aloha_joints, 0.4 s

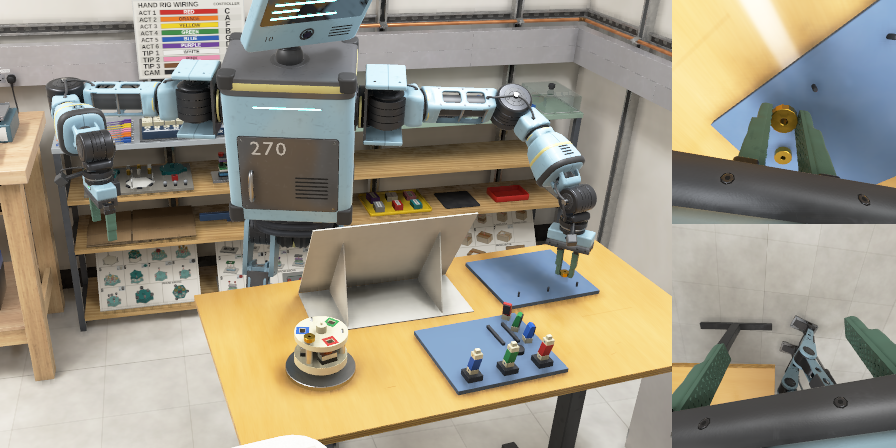R joints 99 92 -91 128 -94 86 91, 304 -431 225, 0 -1 -100, -81 -58 1, 110. L joints 93 104 -117 77 -78 55 -59, 175 740 77, 1 1 -100, -47 -88 -1, 23. Torso joints 496. Base. Camera 1931 186 1074, -89 -3 -45, -4 100 2
[1.619, 1.810, -2.035, 1.348, -1.365, 0.958, -1.029, 0.21, 1.720, 1.609, -1.590, 2.242, -1.637, 1.505, 1.584, 1.00, 0.496, 0.000, 0.000, 0.000]

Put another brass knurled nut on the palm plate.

[1.631, 1.820, -1.739, 1.554, -1.528, 1.243, -0.664, 0.13, 1.721, 1.610, -1.589, 2.242, -1.636, 1.506, 1.583, 1.00, 0.496, 0.000, 0.000, 0.000]
